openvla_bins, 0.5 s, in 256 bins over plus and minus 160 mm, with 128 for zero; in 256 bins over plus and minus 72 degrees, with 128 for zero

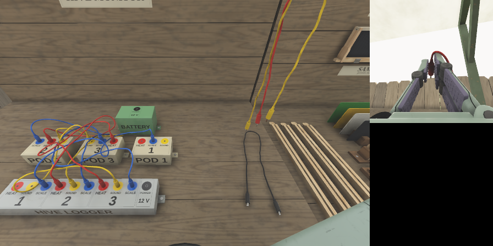R 162 -479 84, -13 -99 12, 98 -10 19, 11. Base. Head 0 40. Camera 503, 0 -76 -64

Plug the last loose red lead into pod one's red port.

129 118 116 131 132 128 0 128 128 128 128 128
